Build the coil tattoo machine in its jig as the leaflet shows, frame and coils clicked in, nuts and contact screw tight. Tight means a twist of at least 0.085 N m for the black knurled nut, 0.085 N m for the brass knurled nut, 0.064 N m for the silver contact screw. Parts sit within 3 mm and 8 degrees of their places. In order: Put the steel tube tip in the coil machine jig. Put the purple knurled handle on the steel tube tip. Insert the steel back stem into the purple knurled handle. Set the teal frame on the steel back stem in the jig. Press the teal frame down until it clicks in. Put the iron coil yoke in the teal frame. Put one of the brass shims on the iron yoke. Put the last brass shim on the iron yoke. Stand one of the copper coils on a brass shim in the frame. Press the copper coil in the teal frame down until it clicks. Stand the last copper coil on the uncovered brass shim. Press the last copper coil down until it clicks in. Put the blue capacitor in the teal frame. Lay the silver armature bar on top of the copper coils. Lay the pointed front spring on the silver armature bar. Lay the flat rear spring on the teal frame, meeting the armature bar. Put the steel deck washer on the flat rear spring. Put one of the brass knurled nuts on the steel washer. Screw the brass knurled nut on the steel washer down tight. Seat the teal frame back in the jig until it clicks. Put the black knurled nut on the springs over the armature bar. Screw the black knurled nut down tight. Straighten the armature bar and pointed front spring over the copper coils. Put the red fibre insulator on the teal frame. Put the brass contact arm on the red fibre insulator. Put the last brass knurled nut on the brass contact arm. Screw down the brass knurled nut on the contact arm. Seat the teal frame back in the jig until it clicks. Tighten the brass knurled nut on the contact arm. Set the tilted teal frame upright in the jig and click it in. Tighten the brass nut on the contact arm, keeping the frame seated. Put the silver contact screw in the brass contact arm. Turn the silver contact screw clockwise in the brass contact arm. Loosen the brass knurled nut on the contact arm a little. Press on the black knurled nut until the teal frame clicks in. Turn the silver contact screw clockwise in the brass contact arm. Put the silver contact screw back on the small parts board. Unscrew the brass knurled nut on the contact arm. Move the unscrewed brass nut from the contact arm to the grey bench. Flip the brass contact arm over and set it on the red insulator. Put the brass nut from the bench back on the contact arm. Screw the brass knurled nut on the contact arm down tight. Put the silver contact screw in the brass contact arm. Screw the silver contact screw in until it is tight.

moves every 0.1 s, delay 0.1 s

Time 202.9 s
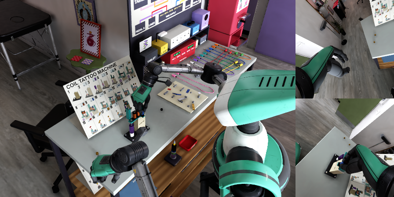C541 R491725491500600500434500425000t516536624i516557625m507544566r490542559l478541554e580698538 L466687372501600499593499463022t515471624i524435625m506435626r490460566l479460559e524689305

R500501500
R500502500
hold
R500500500
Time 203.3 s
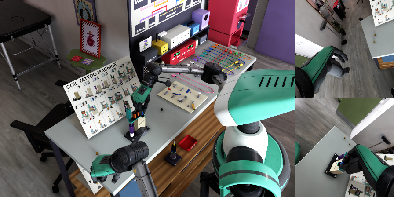C541 R490725491500600500434500425000t516536624i516557625m507544567r490542559l478541554e580698538 L466687372501600499593499463022t515471624i524435625m506435626r490460566l479460559e524689305

Ri501494499m500500499
Rt501506498r500500499
R500500500l500500499
hold
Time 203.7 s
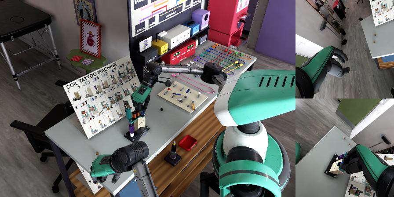C541 R490725491500600500434500425000t516536624i516557626m507544566r490542559l478541554e580698538 L466687372501600499593499463022t515471624i524435625m506435626r490460566l479460559e524689305

hold
Rt500505499i500495499
R501500500
Rr500500501l501500501
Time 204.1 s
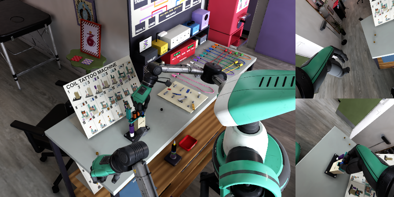C541 R490725491500600500434500425000t516536624i516557626m507544566r490542558l478541553e580698538 L466687372501600499593499463022t515471624i524435625m506435626r490460566l479460559e524689305

Ri501495498
hold
hold
hold
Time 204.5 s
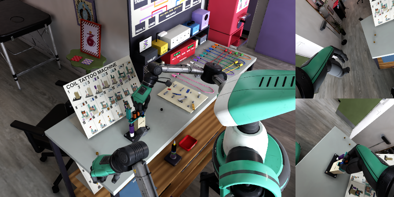C541 R491725491500600500434500425000t515536624i516556626m507544566r490542559l479541554e580698538 L466687372501600499593499463022t515471624i524435625m506435626r490460566l479460559e524689305

hold
hold
R500499499
R501499499
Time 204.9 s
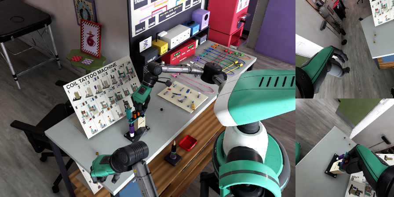C541 R491725491500600500434500425000t515536624i516556626m507544566r490542559l479541554e580698538 L466687372501600499593499463022t515471624i524435625m506435626r490460566l479460559e524689305

hold
R501500500
R500501500t502506498m500500501
hold
R500501500
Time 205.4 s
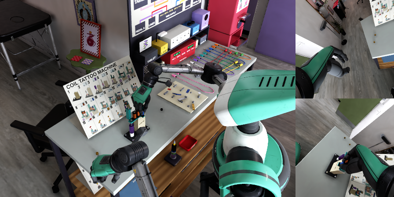C541 R491725490500600500434500425000t515536624i516556626m507544566r490542559l479541554e581698538 L466687372501600499593499463022t515471624i524435625m506435626r490460566l479460559e524689305

R500501500
R500501500
R500501500
hold
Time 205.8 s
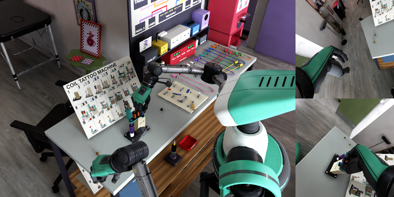C541 R491726490500600500434500425000t516536624i516557626m507544567r490542559l479541554e581698538 L466687372501600499593499463022t515471624i524435625m506435626r490460566l479460559e524689305

hold
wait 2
R500500500
R500501500
hold
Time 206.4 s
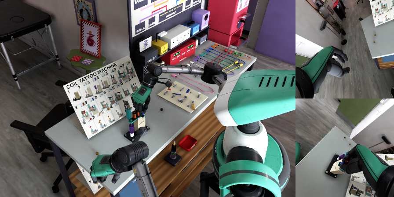C541 R491726490500600500434500425000t516536624i516557626m507544567r490542559l479541554e581699538 L466687372501600499593499463022t515471624i524435625m506435626r490460566l479460559e524689305

R500501500
R500501500
hold
R500501500
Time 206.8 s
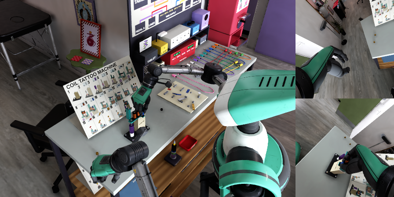C541 R491727490500600500434500425000t516536624i516557626m507544567r490542559l479541554e581699538 L466687372501600499593499463022t515471624i524435625m506435626r490460566l479460559e524689305

Rt501505499
hold
hold
Rt500503499i500497499
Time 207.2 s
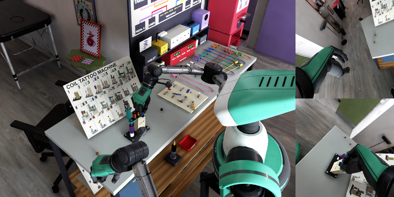C541 R491727491500600500434500425000t516536624i516557626m507544567r490542559l479541554e581699538 L466687372501600499593499463022t515471624i524435625m506435626r490460566l479460559e524689305

Rt500500499i500501500
Rt500499500
Rt500499500i500502500
Rt500498500i500502500
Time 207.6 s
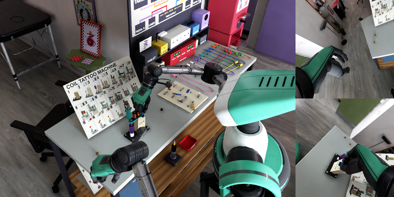C541 R491727490500600500434500425001t516534624i516558626m507544567r490542559l479541554e581699538 L466687372501600499593499463022t515471624i524435625m506435626r490460566l479460559e524689305

Rt500497500i499503500
Ri499504500m500500501r500500501l500500501
Rt500499500m500500502r500500502
R500497500i500501500m500501503l500500503
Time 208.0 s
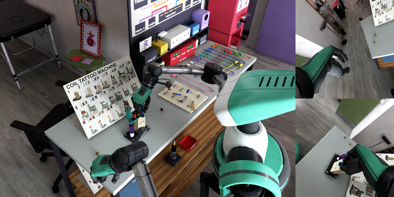C541 R491727490500600500434500425006t516532624i515561626m507544568r490542560l479541554e581699538 L466687372501600499593499463022t515471624i524435625m506435626r490460566l479460559e524689305

R500493500m499501503r500500502l500500502
R500489500t499500500m499500502r500500502
R500486500m500500502l500500502
R500487500m500500502r500500502
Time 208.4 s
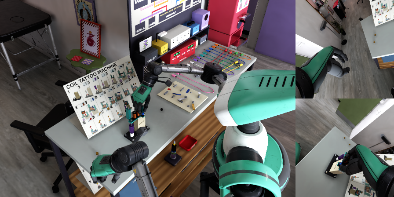C541 R491724491500600500434500425006t515532624i516562626m506545571r490542563l478541557e580698538 L466687372501600499593499463022t515471624i524435625m506435626r490460566l479460559e524689305

R500492500m500500502
Rl500499501
Rm500499501r500499501
Rm500499501
R500498500t500498500i499503499r500499501
R501488500t500496500i499504499r500499501l501499501
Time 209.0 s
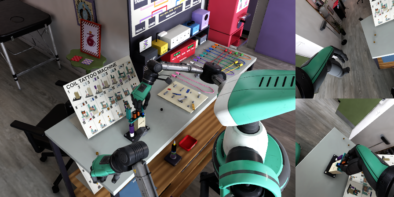C541 R491721491500600500434500425006t515532624i516562626m506544574r490541565l478540559e579698538 L466687372501600499593499463022t515471624i524435625m506435626r490460566l479460559e524689305

R502477501
R506475506499504500500
R510480511499508500500
R515489517498513500500
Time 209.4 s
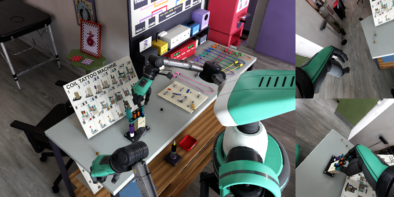C541 R492714492500600500432500427011t515528624i515565625m506544574r490540566l479539560e579696538 L466688372501600499593499463022t515471624i524435625m506435626r490460566l479460559e524689305

R518496519498517500500
R520499522498520500500
R521499522498520499500
R521500523497519499500
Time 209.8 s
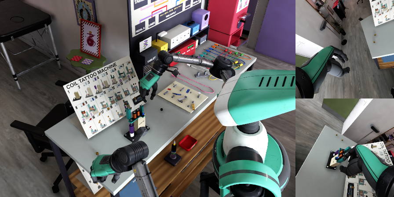C541 R499712500499600497416498445011t515528624i515565625m506544574r490540566l479539560e592691540 L466687372501600499593499463022t515471624i524435625m506435626r490460566l479460559e524689305

R521500523497519500500
R521500523498520500500
R522499523498520500500
R521499523498519500500
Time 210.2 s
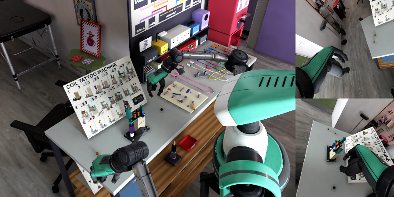C541 R508712509499600494405497470011t515528624i515565625m506544574r490540566l479539560e610681539 L466687372501600499593499463022t515471624i524435625m506435626r490460566l479460559e524689305

R521500523498519500500e535481486
R521500523498519499500
R521500523497519499500
R521499523497520500500
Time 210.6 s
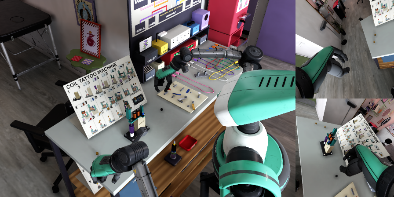C541 R516711518497600492400497496011t515528624i515565625m506544574r490540566l479539560e624673534 L466688372501600499593499463022t515471624i524435625m506435626r490460566l479460559e524689305

R521500523498520500500
R521500522498519500500
R520501521498519499500
R518503520498519499500
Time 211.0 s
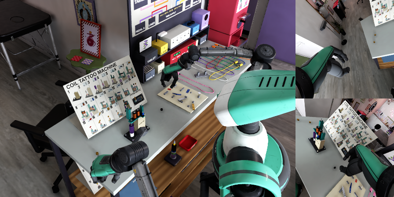C541 R525712528494599489404497527011t515528624i515565625m506544574r490540566l479539560e637665524 L466687372501600499593499463022t515471624i524435625m506435626r490460566l479460559e524689305

R518507519498519499500
R521517523498520500500
R524527527498520500500
R525536528498520500500
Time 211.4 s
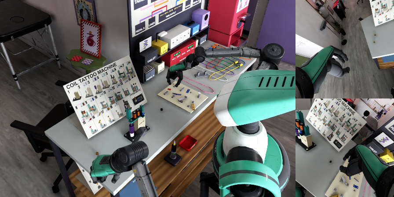C541 R532716536491599488413498549011t515528624i515565625m506544574r490540566l479539560e641662519 L466687372501600499593499463022t515471624i524435625m506435626r490460566l479460559e524689305

R523540525498519499500
R521542523498519499500e500494497
R520542523498519500500e498499502
R520541523499519500500e498504505
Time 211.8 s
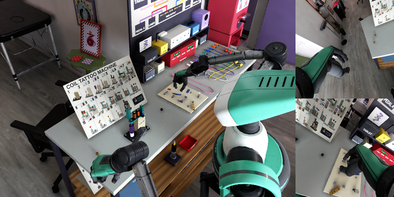C541 R541732546489599487429501571011t515528624i515565625m506544574r490540566l479539560e643658515 L466687372501600499593499463022t515471624i524435625m506435626r490460566l479460559e524689305

R519539521499518500500
R514533515499513500500
R507525509500508500500
R502514503
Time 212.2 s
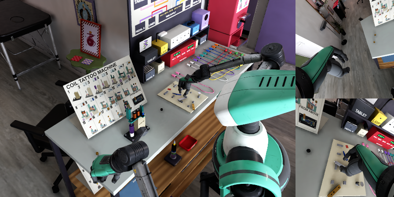C541 R548748553485598488446503584011t515528624i515565625m506544574r490540566l479539560e642661518 L466687372501600499593499463022t515471624i524435625m506435626r490460566l479460559e524689305

hold
hold
hold
hold
R500505501498501496500
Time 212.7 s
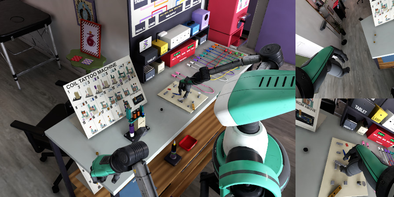C541 R548749553486598488447502585011t515528624i515565625m506544574r490540566l479539560e642662519 L466687372501600499593499463022t515471624i524435625m506435626r490460566l479460559e524689305

R500511501497502493500
R500516501497502494500
R500517501
R500512500
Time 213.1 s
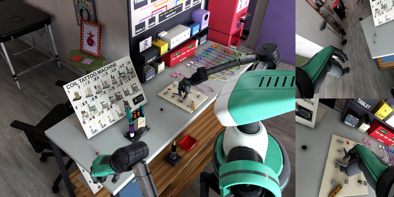C541 R549753554492599486449508586011t515528624i515565625m506544574r490540566l479539560e639662522 L466687372501600499593499463022t515471624i524435625m506435626r490460566l479460559e524689305

hold
Ri500501501
Rt500503500i500500501
Rt500505500i500497500
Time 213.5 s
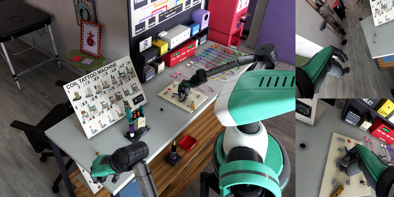C541 R549756554492599485449508586011t515528624i515565625m506544574r490540566l479539560e638664523 L466687372501600499593499463022t515471624i524435625m506435626r490460566l479460559e524689305

Ri500496500
Rt500504500i500495500
Rt500503500
Rt500503500i501495500
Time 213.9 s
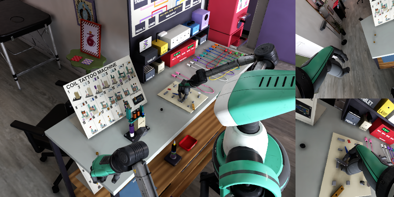C541 R548756554492599486449508586005t515533624i515562625m506543574r490540566l479539560e638664523 L466687372501600499593499463022t515471624i524435625m506435626r490460566l479460559e524689305

Rt500503500i501495500
Rt500504500i500496500
Rt500503499i500496499
Rt501507498i501492497m500500497r500500498l500500498
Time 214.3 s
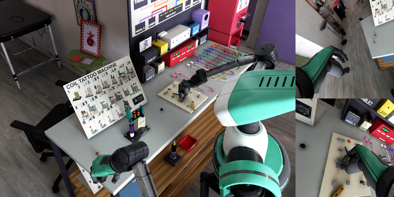C541 R548756554492599486449508586001t515535625i516559626m506543574r490540566l479539560e638664523 L466687372501600499593499463022t515471624i524435625m506435626r490460566l479460559e524689305

Rt501509497i502490496r500500497
Rt501509497m500500497l501500497
Rt501511497i501490497m500500497r500500497
Ri501490497m500500497r500500497l501501497
Rm500500497
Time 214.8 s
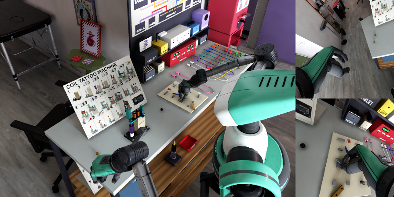C541 R549756554492599485449508586000t515535624i516558625m506544570r490540563l479539557e638664523 L466687372501600499593499463022t515471624i524435625m506435626r490460566l479460559e524689305

Rm500500497r500500497l500500498
R500497500m500500497l500500498
R501491500m500500497r499501497l500500498
R500484501
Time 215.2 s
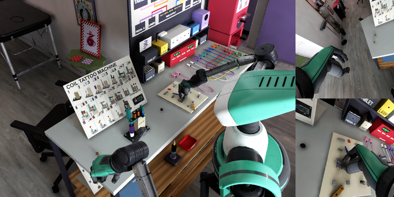C541 R549755554492599485449509586000t515536624i516558626m506544566r491540559l479540554e638663523 L466687372501600499593499463022t515471624i524435625m506435626r490460566l479460559e524689305

R500480500t501507498i501493498m500501497l500501499
R500483499t501505499i501495499m500501499r500502500
Rm500500501r500501501l500501501
R500498500m500499503
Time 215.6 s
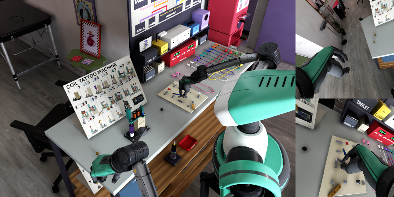C541 R549749554492599486449508586001t515536624i516559626m506545564r490541557l479541552e639661521 L466687372501600499593499463022t515471624i524435625m506435626r490460566l479460559e524689305

Rr500500502
hold
hold
hold
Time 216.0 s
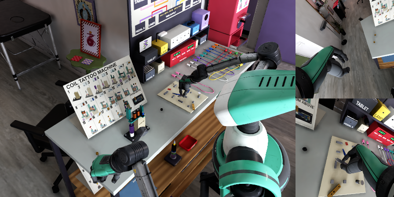C541 R549749554492599485449509586001t515535625i516559626m506544566r490542559l478541554e639661520 L466687372501600499593499463022t515471624i524435625m506435626r490460566l479460559e524689305

R496490495m500500501l500499501
R490479490501499500500
R485468485502498500500
R482462481501497500500e501501499
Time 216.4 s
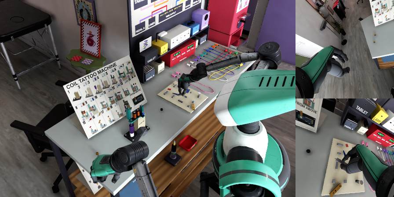C541 R546744551492599486449508585001t515535625i516559626m507544567r490542560l478540554e640660520 L466687372501600499593499463022t515471624i524435625m506435626r490460566l479460559e524689305

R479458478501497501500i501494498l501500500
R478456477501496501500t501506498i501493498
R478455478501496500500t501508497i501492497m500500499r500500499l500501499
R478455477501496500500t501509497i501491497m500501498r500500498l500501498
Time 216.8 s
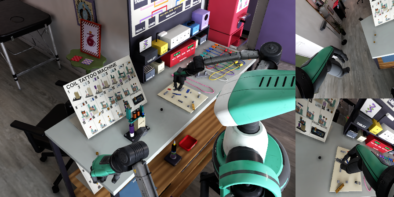C541 R538727543492599488445505583001t515535625i516558626m507544567r490542560l479540554e640660520 L466687372501600499593499463022t515471624i524435625m506435626r490460566l479460559e524689305

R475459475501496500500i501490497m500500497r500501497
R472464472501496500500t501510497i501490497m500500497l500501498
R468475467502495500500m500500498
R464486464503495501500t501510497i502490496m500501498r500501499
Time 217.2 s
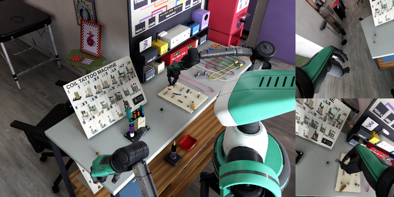C541 R526710531493599490440503580000t516541623i517552624m507544564r490543557l478542552e630663528 L466687372501600499593499463022t515471624i524435625m506435626r490460566l479460559e524689305

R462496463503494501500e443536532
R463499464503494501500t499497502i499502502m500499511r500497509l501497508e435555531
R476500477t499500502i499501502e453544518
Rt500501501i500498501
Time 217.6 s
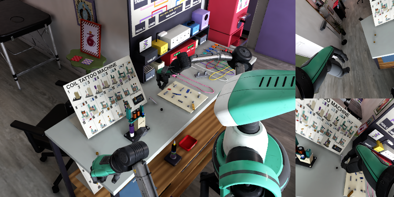C541 R513708518492599493434500575000t515540624i516554626m507543569r490541561l479540556e612676538 L466687372501600499593499463022t515471624i524435625m506435626r490460566l479460559e524689305

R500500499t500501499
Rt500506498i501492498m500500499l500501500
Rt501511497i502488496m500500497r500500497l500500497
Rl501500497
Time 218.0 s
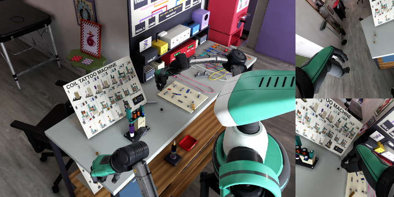C541 R512708517492599494434499575000t515540624i517551626m507544573r490540566l479539559e607681540 L467687372501600499593499463022t515471624i524435625m506435626r490460566l479460559e524689305

Rt501505499i501495499m500500497r500500497l501500497
R499503503500497500500t501504499i501497499m500500497r500500497l500501498
R499508507501493500500r500501499
R498513512501489500500t500504498i500498499m499500500l500500501
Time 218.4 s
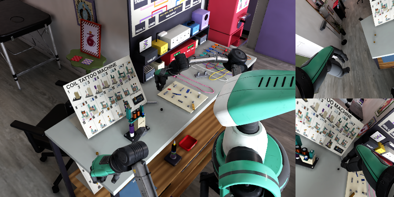C541 R511710518492600494432499574000t515540625i517551625m507544569r490540561l479540555e608680539 L466688372501600499593499463022t515471624i524435625m506435626r490460566l479460559e524689305

R497517516501485499500t500503499i499500500m500500502r500501502
R496520519501483499500t500503499i500501500m500500503r500500503l500499503
R496522520501481500500t500504499i501500500m500500503
R495522520501481500500t500507498i501496499m500500501r499500500l501500500
